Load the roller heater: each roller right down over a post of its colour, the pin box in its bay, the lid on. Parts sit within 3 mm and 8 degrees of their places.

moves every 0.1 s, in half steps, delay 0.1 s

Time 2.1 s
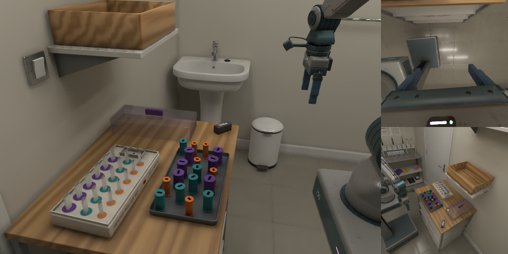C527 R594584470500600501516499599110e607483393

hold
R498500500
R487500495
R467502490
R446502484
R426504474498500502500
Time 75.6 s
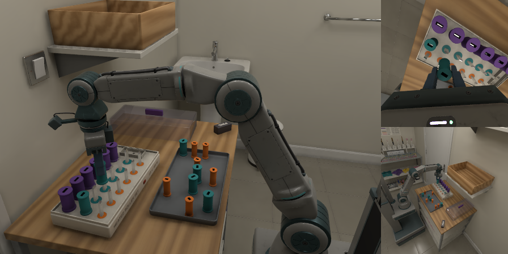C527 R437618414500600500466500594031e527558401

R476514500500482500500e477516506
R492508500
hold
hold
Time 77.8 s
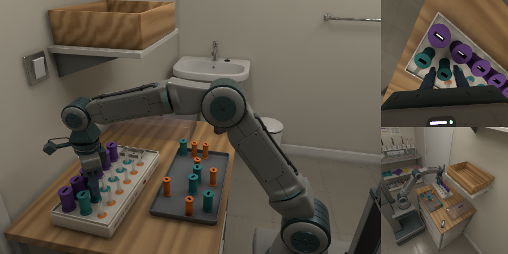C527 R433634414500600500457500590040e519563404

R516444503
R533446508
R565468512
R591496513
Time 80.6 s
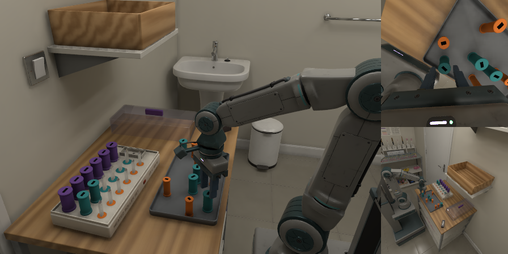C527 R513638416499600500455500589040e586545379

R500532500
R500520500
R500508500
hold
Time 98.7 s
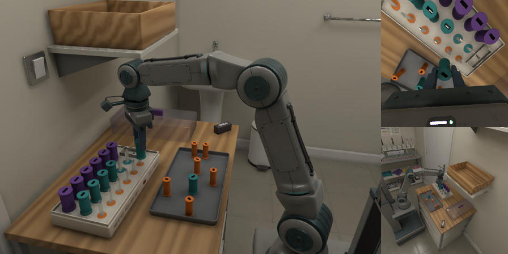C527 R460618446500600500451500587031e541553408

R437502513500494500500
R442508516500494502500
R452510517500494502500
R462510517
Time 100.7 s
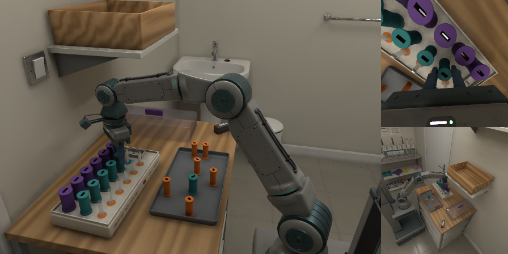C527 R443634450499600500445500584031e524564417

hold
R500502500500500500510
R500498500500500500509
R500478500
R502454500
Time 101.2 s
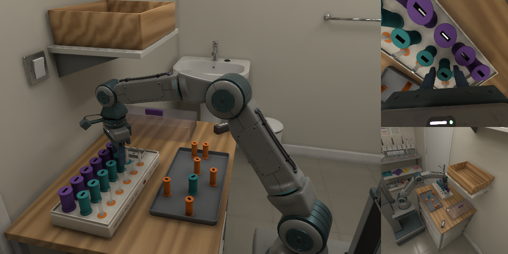C527 R443634451499600500445500584040e524564417

R507430497
R517422495
R547442488503506496500
R579472482503514493500
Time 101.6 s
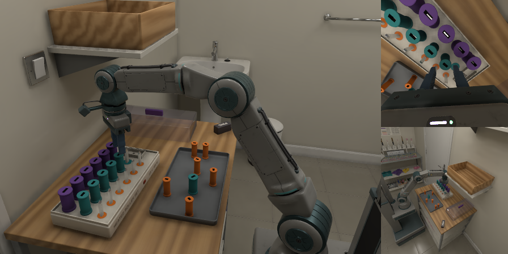C527 R444622450499600500445500584040e526562416

R596500477506518491500
R596516477506522489500
R596526477505522487500
R595530479505522485500
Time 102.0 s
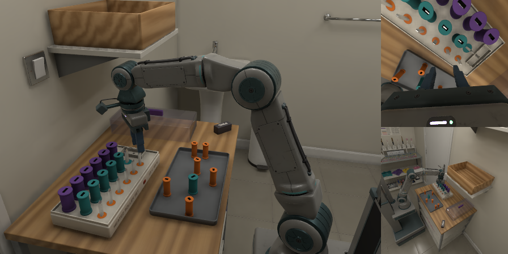C527 R462620446505600504456499590040e539553408

R595530479505522487500
R594530475505524487500
R594530477503524486500
R592532477503522484500
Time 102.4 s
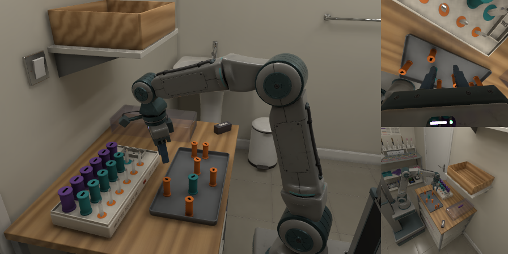C527 R483626441515599505472499596040e551548401

R583530479503522484500
R570526483503522486500
R551520487500520488500
R534514492500514490500
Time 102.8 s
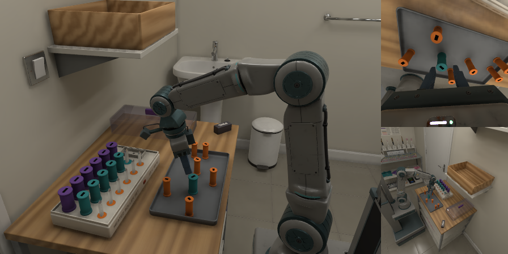C527 R500633437526597504488499599040e558546397

R517508495499508494500
hold
hold
hold
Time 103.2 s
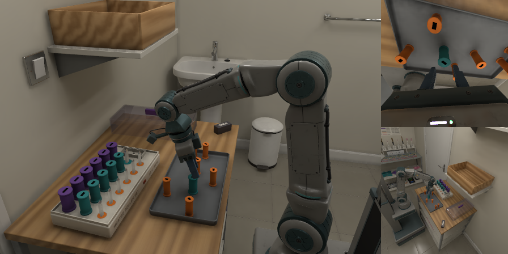C527 R505635436530595502495500600040e559546396

R500512500
R500524500
R500536500
R500540500
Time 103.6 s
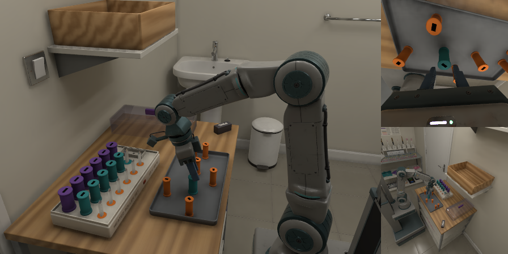C527 R505638436531595502495500600040e558546397

R500534500
R500520500
R500508500
hold
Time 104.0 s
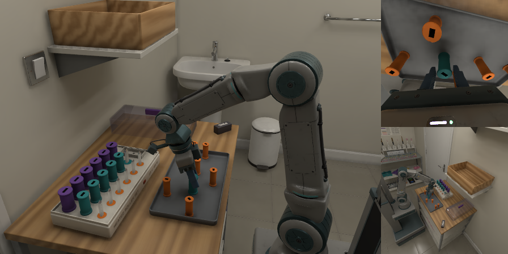C527 R505644436531595502495500600040e555547399

hold
R500500500500500500487
hold
hold
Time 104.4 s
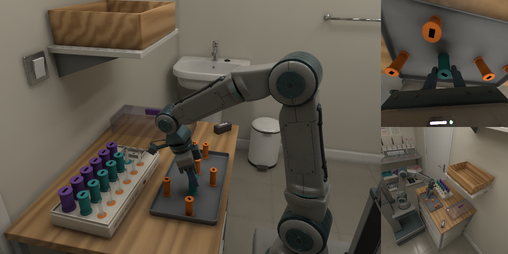C527 R505644436531595502495500600031e555547399

hold
R500496502500500500494
R500478500
R498454500
R494430501
R484420507500498500500
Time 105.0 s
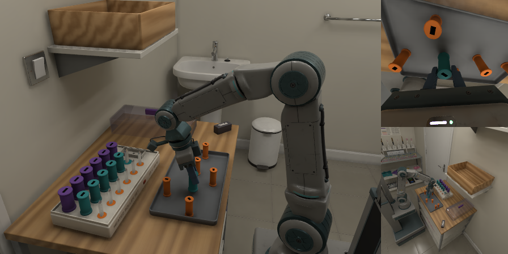C527 R505640436530595502495500600031e557546397

R460426517500494500500
R434440526500488500500
R416460537500480500500
R411472542500476500500
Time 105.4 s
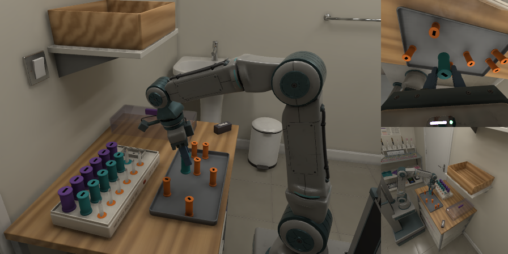C527 R497624439530595503491500600031e555547398

R408480544500476500500
R408486544500476500500
R410488546502476500500
R410488548502476500500
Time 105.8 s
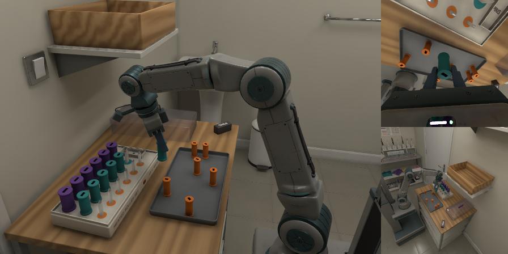C527 R478619448529595508473500596031e540553406

R410490548500476500500
R412494547500478502500
R421500544500478502500
R432506536502476500500
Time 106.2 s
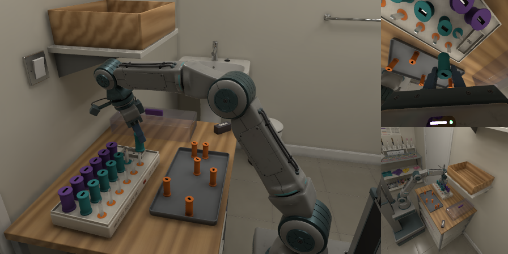C527 R457617459527595513456500590031e520567417

R452514526502480500500
R473516515500484500500
R490510508
hold
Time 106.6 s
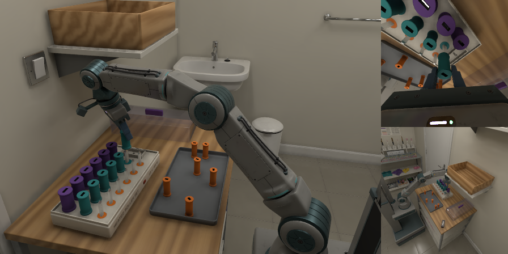C527 R448619463526595517445500583031e514573419

hold
R500500498
hold
R500504500502498500500
R500508500
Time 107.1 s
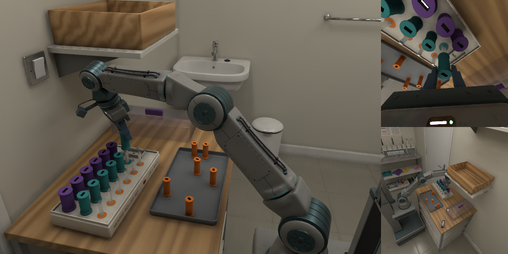C527 R448620463525595517444500583031e513573419

R500516498500498502500
R500522500
R502530500
R500538500
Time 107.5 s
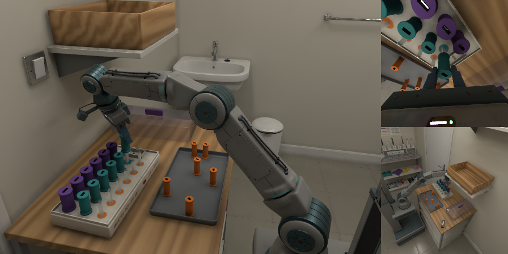C527 R448623464524595518443499582031e514572419

R500542500
R500540500
R500532500
R500522500
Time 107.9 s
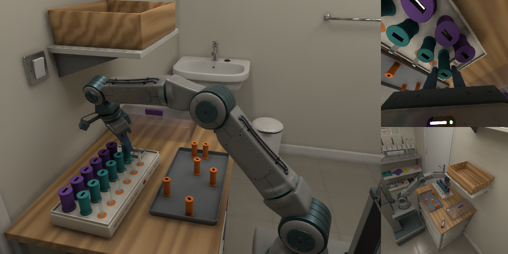C527 R448631464524595518443499582031e515572419

hold
hold
R500502500500500500510
R500498500500500500509
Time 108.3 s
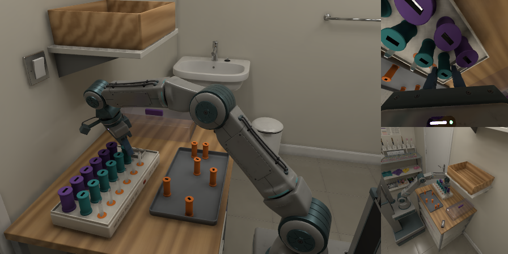C527 R448634464524595518443499582031e514572419

R500478500
R502456500
R515444505
R534450513500502500500
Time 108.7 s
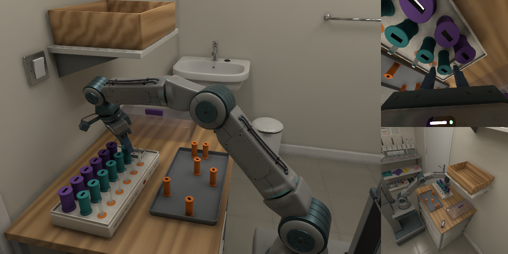C527 R448630464524595518443499582040e515572419

R564474526497510504500
R589502537495520507494e573452512
R602518542494528511500
R602520540493532513500
